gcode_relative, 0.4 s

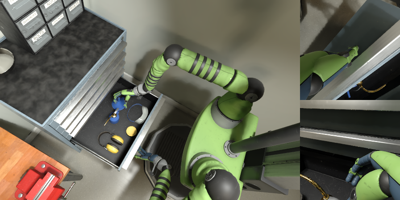R 643 -40 194, 6 52 -85, 99 10 13, 66, tips 15 0 145, 23 81 144, 6 81 144. L 397 152 217, 94 -29 20, -19 6 98, 0, tips 73 -112 91, 23 -79 121, 5 -84 129. Camera 412 391 1384, 5 -43 -90, -87 -46 17

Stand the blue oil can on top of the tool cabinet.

T1 G91 G1 X2.0 Y1.8 Z-6.6 A0.0 B0.0 C0.0 S65.9
T2 G91 G1 X-0.1 Y0.3 Z0.3
T2 M100 (index) -1.0 -0.4 0.1
